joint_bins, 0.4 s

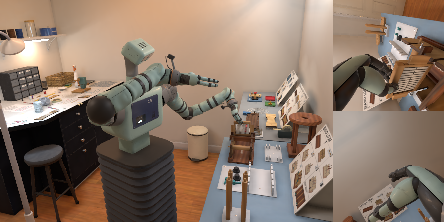R joints 101 61 -55 129 -151 77 -43, 421 15 583, 31 92 -22, 94 -34 -7, 81, tips 13 -10 103, 18 89 104, 3 90 105. L joints -7 43 47 96 120 -109 -67, 337 564 196, 56 20 -80, -36 93 -3, 7, tips 13 -26 104, 20 -46 106, 5 -47 105. Torso joints 337. Base. Camera 948 -880 818, -61 73 -33, 78 62 -6

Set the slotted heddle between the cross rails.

128 128 128 128 128 128 128 255 128 128 128 128 128 128 128 128 128 129 123 127 124 123 129 121 0 128 128 128 128 128 128 128 128 128 128 128 128 128
